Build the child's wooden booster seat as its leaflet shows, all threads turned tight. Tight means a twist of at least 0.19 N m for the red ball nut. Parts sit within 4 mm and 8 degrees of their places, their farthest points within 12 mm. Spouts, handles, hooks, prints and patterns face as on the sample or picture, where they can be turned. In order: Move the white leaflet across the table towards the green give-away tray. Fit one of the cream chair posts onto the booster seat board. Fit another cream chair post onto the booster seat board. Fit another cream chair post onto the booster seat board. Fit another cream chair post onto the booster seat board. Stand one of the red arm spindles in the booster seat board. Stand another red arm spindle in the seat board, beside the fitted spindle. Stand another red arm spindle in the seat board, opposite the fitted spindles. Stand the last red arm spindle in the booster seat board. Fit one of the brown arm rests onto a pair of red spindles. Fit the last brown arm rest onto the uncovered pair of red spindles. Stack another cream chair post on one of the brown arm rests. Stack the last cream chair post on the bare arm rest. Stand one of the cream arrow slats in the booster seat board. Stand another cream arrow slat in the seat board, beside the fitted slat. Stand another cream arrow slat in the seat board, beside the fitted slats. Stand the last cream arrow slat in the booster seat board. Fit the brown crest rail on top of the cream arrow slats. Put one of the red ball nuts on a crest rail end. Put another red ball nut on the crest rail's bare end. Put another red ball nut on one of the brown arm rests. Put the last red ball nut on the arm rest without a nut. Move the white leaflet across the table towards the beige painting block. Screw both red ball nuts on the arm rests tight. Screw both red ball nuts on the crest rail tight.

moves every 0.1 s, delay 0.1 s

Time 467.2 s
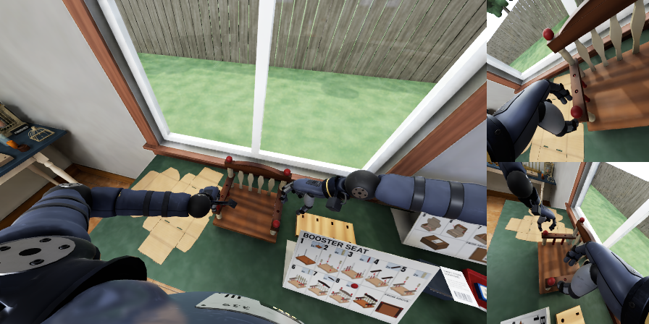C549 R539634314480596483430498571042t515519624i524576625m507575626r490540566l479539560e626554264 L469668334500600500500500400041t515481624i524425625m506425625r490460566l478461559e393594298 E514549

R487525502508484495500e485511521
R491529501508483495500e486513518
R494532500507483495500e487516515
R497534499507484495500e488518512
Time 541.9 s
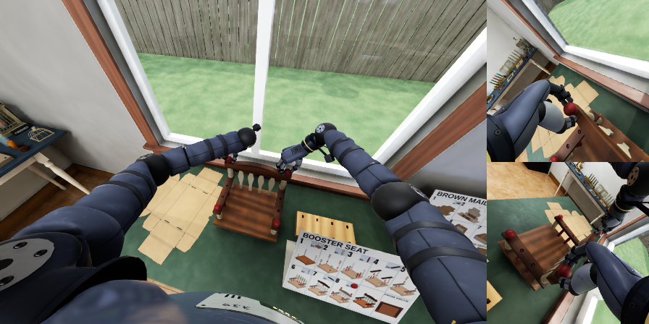C549 R549646361500600500400500495025t515528624i524567625m506567624r490540566l479539559e586585290 L484646380500600500579501438026t515473624i524432625m506432625r490460566l479461559e435592321 E514549

R499499499500542500500t504528489m500487495r500500497l501500497 L499499499500544500500t504465485i498516495m499516493r500500497l501500497e458489495
R499499499501543500500t503525491i498486496m500489496r500500497 L499499500500545500500t503467486m500515494r500500497l501500498
R499499500501542501500t503521493i498488497m500490497l500500498 L499499500500545500500t502471489i498514496m500514495r500500497l500500498
R499499500500541501500t502517495i498490498m500492498r500500497l500500498 L499499500500544499500t501476491i498511497m501511496r500500497l500500498
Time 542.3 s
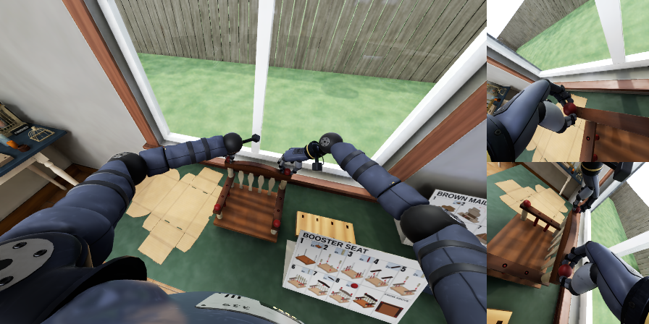C549 R549646361501600500414501551021t515530623i524566625m506566624r491541562l479540556e600590279 L484646380499600500530500405021t516470623i524435624m505434624r490459563l479461556e419588319 E514549

R499500500500540500500t502510498i499494499m500496499l500500498 L499499500500542499500t500483494i498508498m500508497r500500497l500500498e471483493
R499500500500540500500t501506499i499496499m500497499r499501497l500501498 L500499501500542500500t499489497i499505499m500505498l500499498
R499500500500540500500t502505499i499497499m500499499l500501498 L500500500500543500500t499494498i499503499m500503499r500499497l500499498e483481498
R499500501500538500500t502504499i499498499m500499500e486517499 L500500500500540499500t499496499i500502500m501502500l500499498
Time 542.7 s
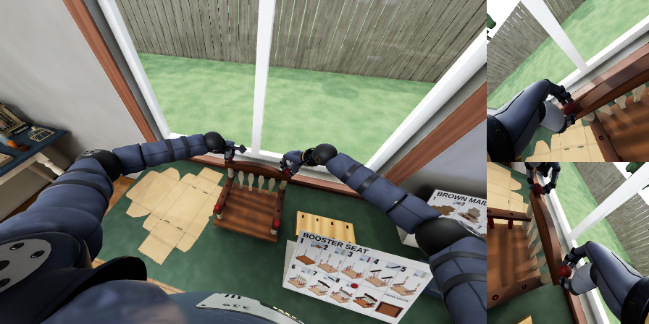C549 R550646361501600500459500591023t515528624i524566625m506566625r490541559l479540553e605592274 L484646380499600500467499406022t515470624i524434625m506433625r490460559l479460554e407582317 E514549

R500500501501535500500t502503499m501500500r500501500l500501500 L500500500500535499500i500501500
R500500500500532500500t501504499m500499500r500501502l500500501 L500500500500533499500t500492498i499503499m500504498r499499499l500499499
R500500500500531500500t502509498i500496499m500498499r500501501 L500500501500532500500t501487497i499505499m500507498
R500500500499531500500t502513496i499494498m500495498r500501500 L500499501500532500500t501488497r499499499
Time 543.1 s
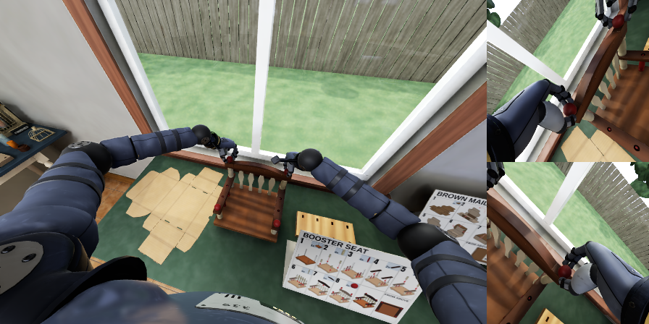C549 R549646361500600501516500599025t515527624i523567625m506566625r490542558l478541553e596600274 L484646380499600500418499443023t514471624i524434625m506433625r490458557l478459551e406577318 E514549

R500500500499531500500t502516496i499492498m500494498r500501498l500501499 L501499500500532499500t501484495i499507498m500508497r500499499
R500500501499534499500l500501498e472504514 L501500500500535499500t500485496i499506498
R500500501499539499500t502516496i499492498m500493498 L501500500500541500500t500486496m500507497
R501500501499538500500m500494498r500500499 L501499500500541500500t500488497i499505499m500506498
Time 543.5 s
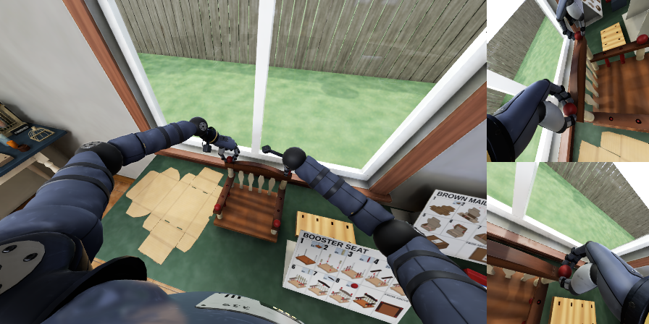C549 R549645361500600501556500583023t515528624i523566625m506566625r490543557l478542552e588603278 L484646380499600500401499483022t515471624i524434625m506434625r490457556l478459551e411579320 E514549

R501500500499531500500t503514496i499494498m500495498 L502499500500532499500t500488497
R501500499499520499500t503511497i499496499m500497499 L502499499500521500500
R500500499499509499500t503509498i500497499m500498499 L502499499501510500500t500488497i500504499e511495505
Rt503508498 Lt500490497i500503499m500505498
